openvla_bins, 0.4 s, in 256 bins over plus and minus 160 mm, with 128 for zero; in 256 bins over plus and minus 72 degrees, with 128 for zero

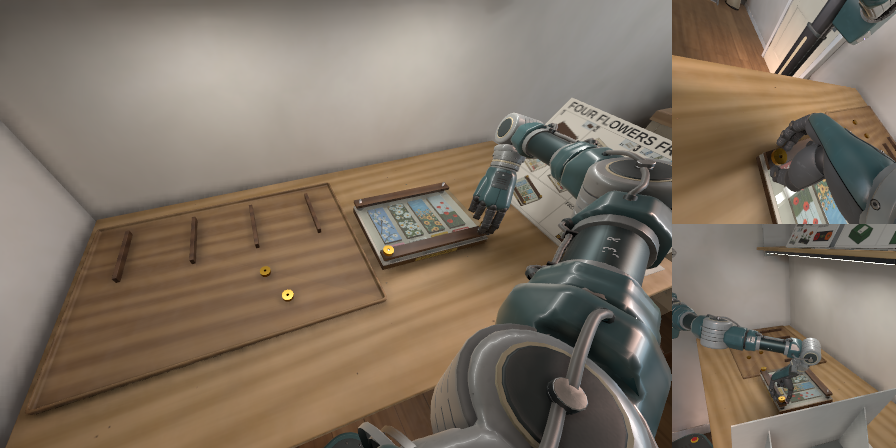R 383 -2 677, 1 69 72, -47 64 -61, 31, tips 15 24 125, 24 70 125, 7 70 125, -10 40 66, -22 39 60. Base. Head -38 46. Camera 558, 0 -69 -72

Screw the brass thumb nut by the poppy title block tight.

128 129 128 128 128 128 71 128 132 128 128 126 128 128 126 128 128 128 128 128 128 128 128 128 128 128 128
